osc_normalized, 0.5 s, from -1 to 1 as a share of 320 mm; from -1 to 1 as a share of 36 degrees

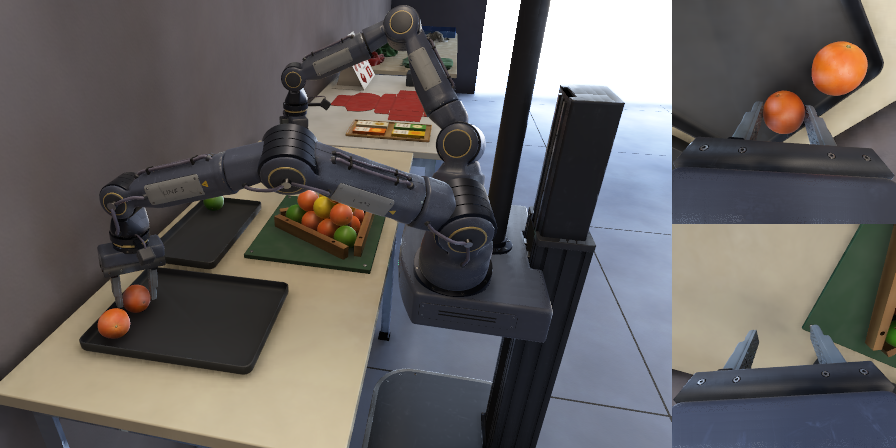R 523 -280 111, 0 0 -100, -49 87 0, 68. L 674 348 26, 10 2 -99, 70 71 9, 53. Base. Camera 116 1043 628, 19 -86 -48, -98 -22 1

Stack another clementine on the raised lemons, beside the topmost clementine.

[0.000, 0.000, 0.000, 0.000, 0.000, 0.000, -0.23, -0.010, -0.013, 0.066, 0.000, 0.000, 0.000, 0.10, 0.000, 0.000, 0.000]
